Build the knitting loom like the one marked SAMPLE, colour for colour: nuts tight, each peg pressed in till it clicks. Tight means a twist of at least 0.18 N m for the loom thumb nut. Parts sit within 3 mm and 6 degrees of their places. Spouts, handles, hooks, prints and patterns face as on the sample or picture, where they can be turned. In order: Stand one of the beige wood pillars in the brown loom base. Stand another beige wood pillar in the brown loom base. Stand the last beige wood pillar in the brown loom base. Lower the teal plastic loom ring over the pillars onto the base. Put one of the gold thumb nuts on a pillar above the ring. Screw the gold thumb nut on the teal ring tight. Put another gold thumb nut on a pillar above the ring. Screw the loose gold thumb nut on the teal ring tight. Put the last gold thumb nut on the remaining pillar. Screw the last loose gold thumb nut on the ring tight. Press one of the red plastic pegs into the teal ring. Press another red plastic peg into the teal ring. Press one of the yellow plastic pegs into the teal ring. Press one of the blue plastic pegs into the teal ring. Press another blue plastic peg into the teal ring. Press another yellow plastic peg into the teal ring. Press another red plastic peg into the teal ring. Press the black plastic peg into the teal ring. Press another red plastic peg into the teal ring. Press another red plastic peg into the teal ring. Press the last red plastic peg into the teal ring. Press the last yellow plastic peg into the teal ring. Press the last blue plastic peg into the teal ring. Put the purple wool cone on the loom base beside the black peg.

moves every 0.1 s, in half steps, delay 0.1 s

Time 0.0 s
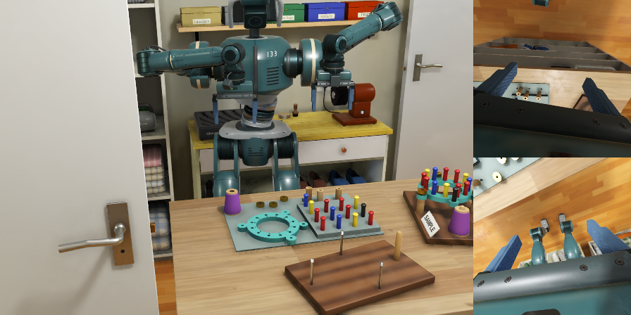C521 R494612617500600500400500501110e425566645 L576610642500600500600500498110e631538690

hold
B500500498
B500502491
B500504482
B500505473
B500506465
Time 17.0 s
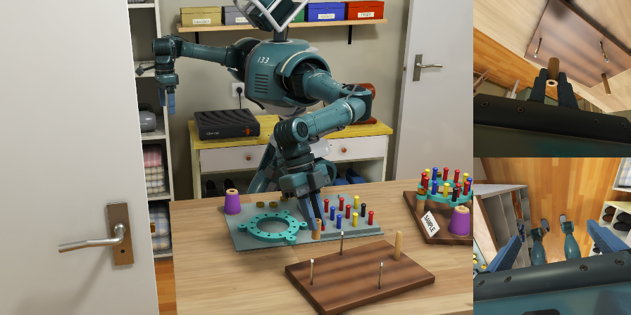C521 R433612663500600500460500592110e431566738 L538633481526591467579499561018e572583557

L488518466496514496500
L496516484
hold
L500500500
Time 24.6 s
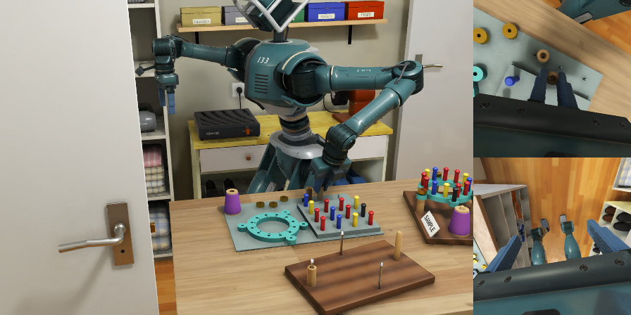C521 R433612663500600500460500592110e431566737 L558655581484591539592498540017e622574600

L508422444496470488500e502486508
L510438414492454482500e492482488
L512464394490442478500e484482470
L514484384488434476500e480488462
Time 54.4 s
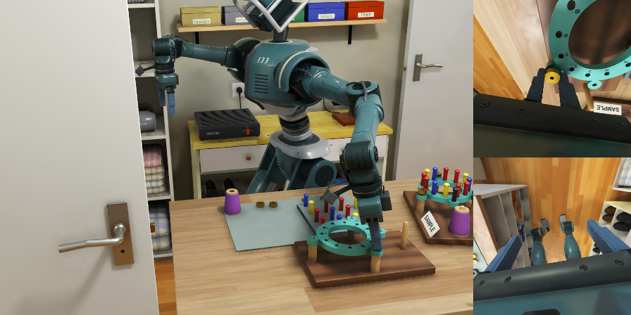C521 R433612663500600500460500592110e431566737 L575647485526597495523499597023e580580560

hold
L500500500
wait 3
L500502500500500500510
hold
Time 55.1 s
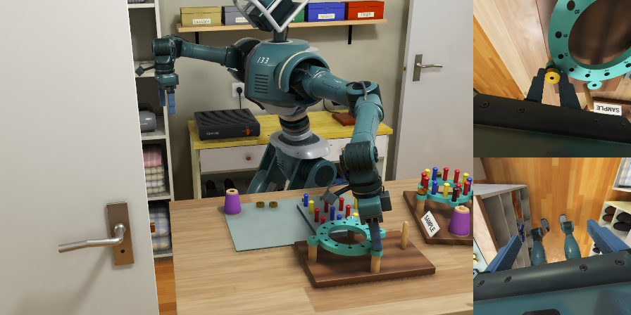C521 R433612663500600500460500592110e431566737 L575647485526597495523499597023e581580560

hold
hold
hold
L500500500502500510500
L500500500506500524500
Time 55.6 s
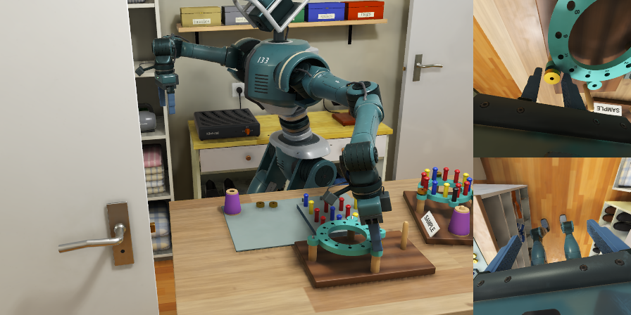C521 R433612663500600500460500592110e431566737 L575647485526597495523499597033e581580560

L500500500508500532500
L498498500506498532500
L498498500502466522500
L500498500500424510500
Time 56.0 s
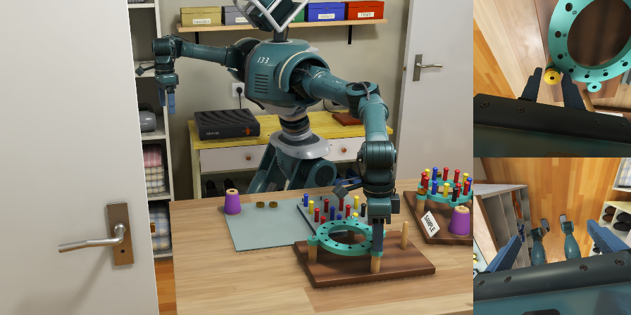C521 R433612663500600500460500592110e431566737 L574647486507600500522499598033e580580560

L498500500500396502500
L500500500500392500500
L500502500500392500500
L500500500500390500500
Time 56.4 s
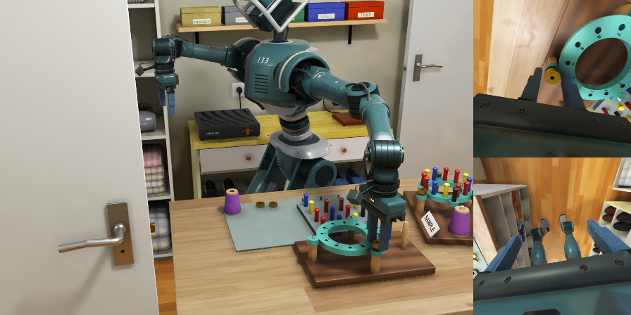C521 R433612663500600500460500592110e431566737 L574647486502600500460501591033e580581560

L498500500500390500500
L500500500500392500500
L500500500500390500500
L500500500500390500500
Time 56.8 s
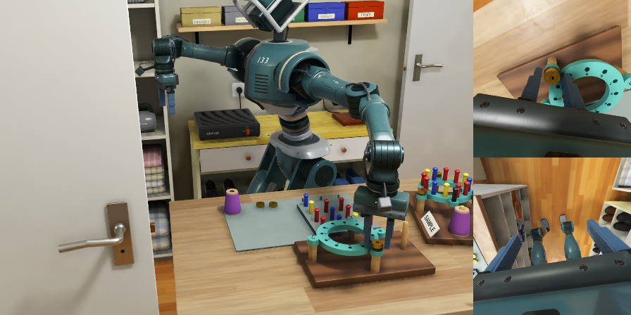C521 R433612663500600500460500592110e431566737 L574647486502600500407502536033e580581560

L500500500500390500500
L500500500500390500500
L500500500500390500500
L500500500500392500500
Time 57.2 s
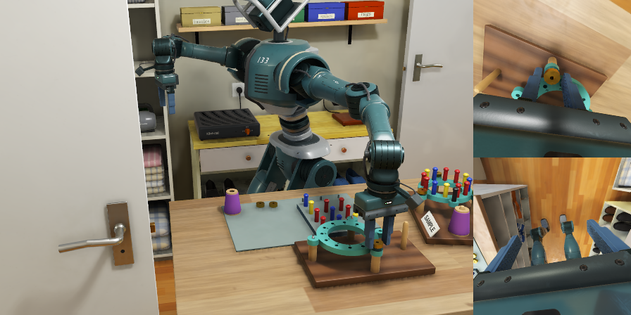C521 R433612663500600500460500592110e431566737 L574647486502600501409502459033e580581559

L500500500500392500500
L500500500500392500500
L500500500500392500500
L500500500500390500500
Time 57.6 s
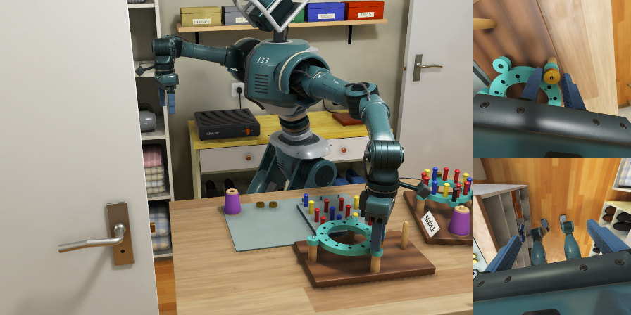C521 R433612663500600500460500592110e431566737 L574647486502600501464501407033e580581559

L500500500500390500500
L500500502500392500500
L500500502500426500500
L500500500500468500466
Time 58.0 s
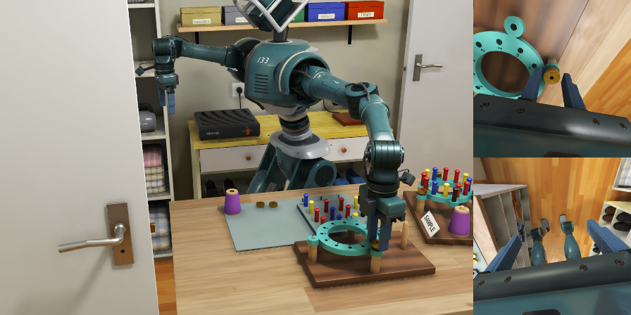C521 R433612663500600500460500592110e431566737 L574647486503600501541500409033e580581560

hold
hold
hold
L500500500500504500500
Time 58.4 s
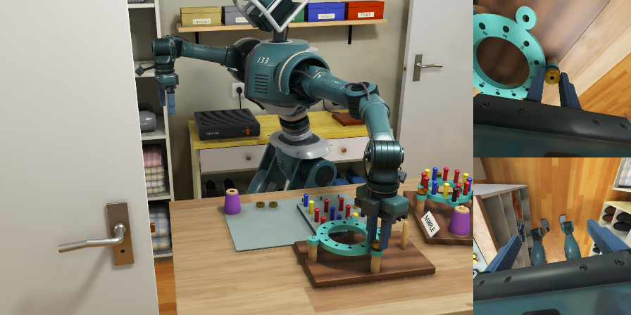C521 R433612663500600500460500592110e431566737 L574647486503600501553499415024e580581559

L500500500500540500500
L500500500500584500500
L500502500500612500500
L500502500500620500500
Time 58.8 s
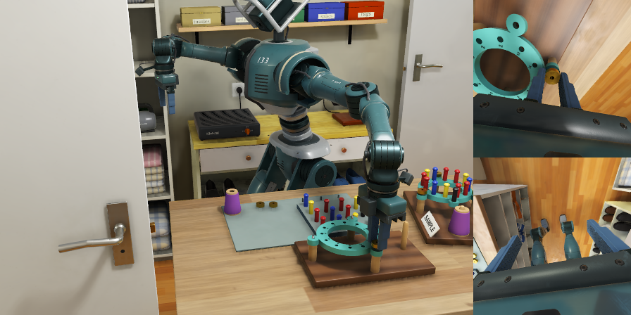C521 R433612663500600500460500592110e431566737 L574647486503600501527500404023e580580560

L500502500500622500500
L500502500500620500500
L500502500500622500500
L500502500500622500500
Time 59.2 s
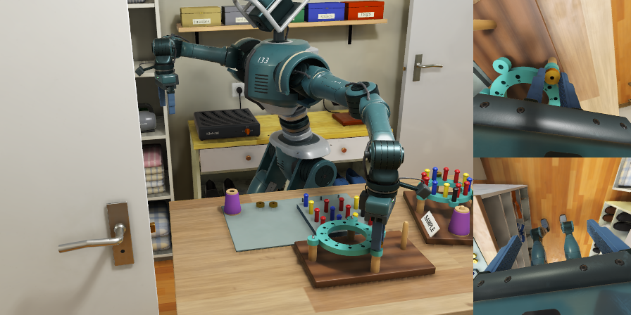C521 R433612663500600500460500592110e431566737 L574647486502600500445502416023e580580560

L500502500500622500500
L500502500500620500500
L500502500500622500500
L500502500500620500500
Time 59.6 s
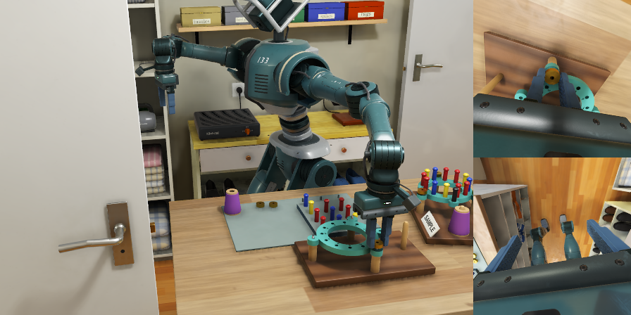C521 R433612663500600500460500592110e431566737 L574647486502600500401502488023e580580560

L500502500500620500500
L500502500500622500500
L500502500500620500500
L500502500500622500500
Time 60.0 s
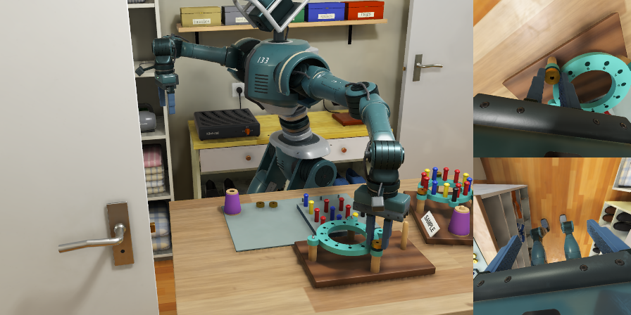C521 R433612663500600500460500592110e431566737 L574647486502600501426501567023e580580559

L500502500500620500500
L500502500500620500500
L500502500500620500500
L500502500500620500500
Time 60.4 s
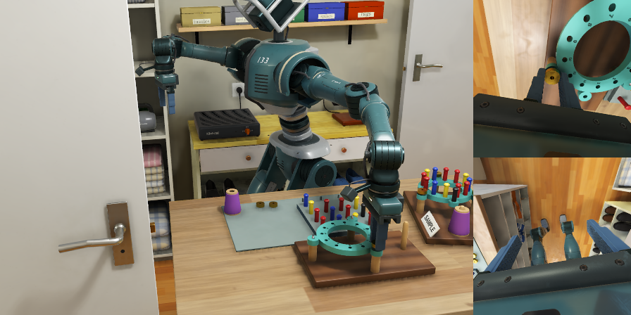C521 R433612663500600500460500592110e431566737 L574647486502600501504499600023e580581559

L500502500500620500500
L500502500500622500500
L500502500500620500500
L500502500500616500500
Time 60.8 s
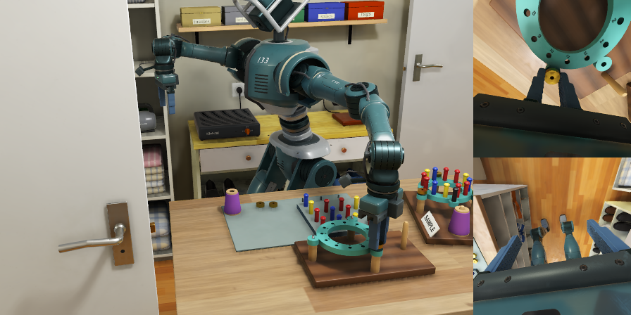C521 R433612663500600500460500592110e431566737 L574647486502600501578498562023e580581559

L500502500500582500500
L500502500500538500500
hold
hold
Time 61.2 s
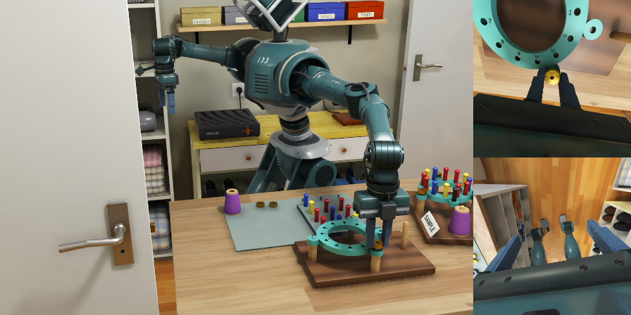C521 R433612663500600500460500592110e431566737 L574647486503600501600497509023e580581559

L500502500500498500510
hold
L500502500
hold
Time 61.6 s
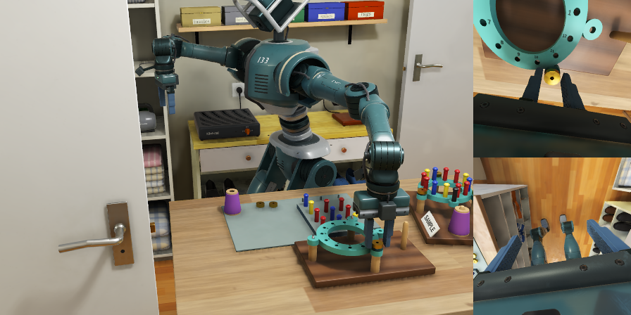C521 R433612663500600500460500592110e431566737 L574648486503600501600497509031e580581559

L500500500500496500500
L500500500500462500500
L500500500500418500500
L500498500500390500500
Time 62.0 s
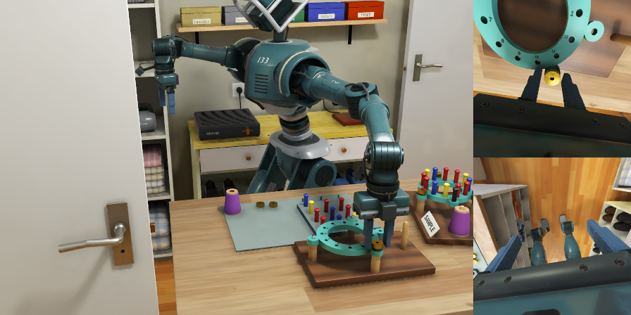C521 R433612663500600500460500592110e431566737 L574648486502600501598497518033e580581559

L500498500500384500500
L500498500498382500500
L500498500498382500500
L502498500500382500500
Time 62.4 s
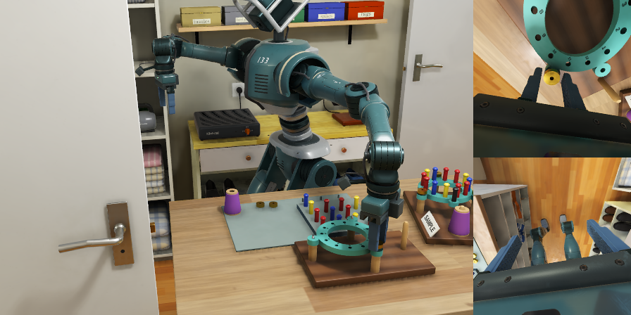C521 R433612663500600500460500592110e431566737 L574648486502600501554498584033e580580560

L502500498500382500500
L500500500500382500500
L498500500500382500500
L500498500500384500500
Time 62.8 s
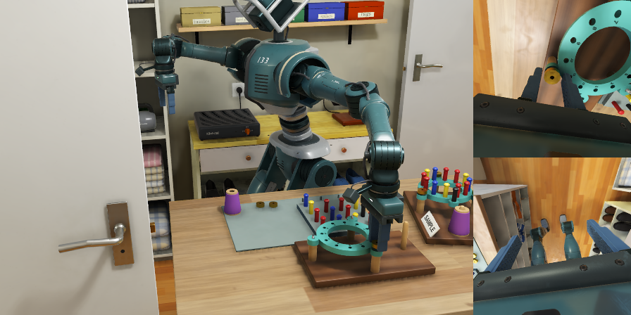C521 R433612663500600500460500592110e431566737 L575647486503600501473500596033e580580560

L500500500500382500500
L500500500500382500500
L500500500500380500500
L500500500500382500500
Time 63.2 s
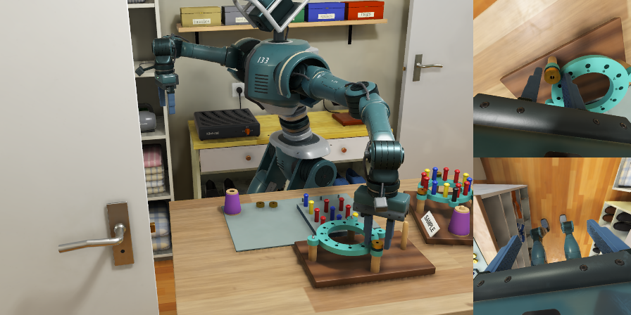C521 R433612663500600500460500592110e431566737 L575647486503600501415502553033e580580559

L500502500500382500500
L500500500500382500500
L500500500500384500500
L500500500500382500500
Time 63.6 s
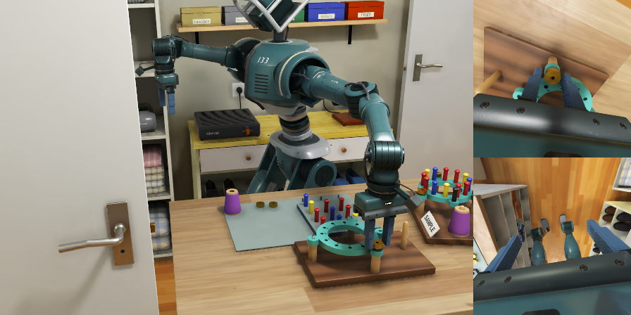C521 R433612663500600500460500592110e431566737 L575647486502600501408502461033e580580559

L500500500500382500500
L500500500500382500500
L500500500500382500500
L500500500500382500500
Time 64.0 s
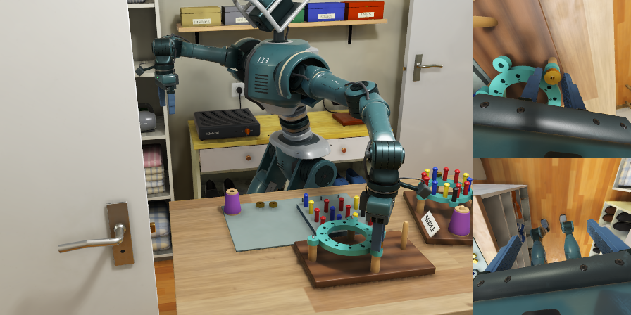C521 R433612663500600500460500592110e431566737 L575647486502600501467501406033e580580559

L500500500500382500500
L500500500500380500500
L500500500500386500500
L500500500500420500500
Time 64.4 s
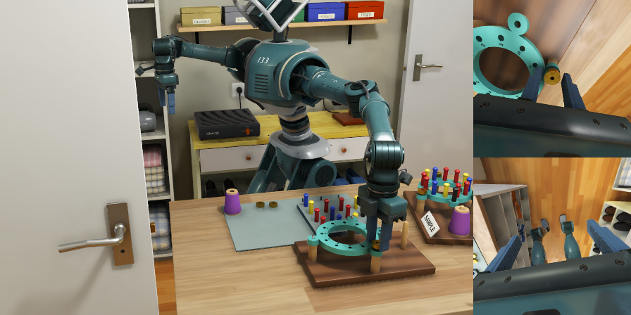C521 R433612663500600500460500592110e431566737 L575647486502600500549499413033e580579560

L500500500500466500466
hold
hold
hold
